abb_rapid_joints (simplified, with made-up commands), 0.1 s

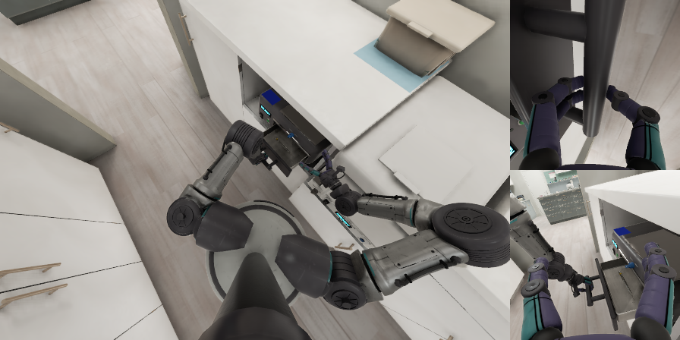R joints 132 40 15 139 -60 55 73, 327 -73 315, 64 77 -7, 76 -64 -11, 83, tips 0 -50 96, 8 49 97, -8 49 97. L joints 101 -11 0 92 -20 14 2, 380 117 45, 36 -11 -92, -80 48 -37, 15, tips 0 14 95, 8 -13 96, -8 -13 96. Torso joints 179. Camera 32 20 828, 34 13 -93, 37 -93 0
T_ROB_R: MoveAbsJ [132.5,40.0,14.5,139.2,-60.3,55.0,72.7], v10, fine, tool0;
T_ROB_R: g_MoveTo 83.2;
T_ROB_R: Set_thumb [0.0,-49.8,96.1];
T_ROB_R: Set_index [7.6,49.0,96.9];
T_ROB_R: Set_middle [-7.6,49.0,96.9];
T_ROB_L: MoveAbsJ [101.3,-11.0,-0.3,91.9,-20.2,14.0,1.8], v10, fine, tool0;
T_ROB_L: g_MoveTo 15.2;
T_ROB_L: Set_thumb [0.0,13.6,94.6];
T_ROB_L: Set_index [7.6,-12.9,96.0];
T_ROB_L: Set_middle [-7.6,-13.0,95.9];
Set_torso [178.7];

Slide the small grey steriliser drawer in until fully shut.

T_ROB_R: MoveAbsJ [132.5,40.0,14.6,139.1,-60.4,54.9,72.8], v10, fine, tool0;
T_ROB_L: MoveAbsJ [97.4,-10.7,2.7,77.7,-21.2,4.4,2.2], v600, fine, tool0;
T_ROB_L: g_MoveTo 0.6;
T_ROB_L: Set_thumb [0.0,-19.4,66.7];
T_ROB_L: Set_index [7.6,17.1,77.1];
T_ROB_L: Set_middle [-7.6,17.1,76.9];
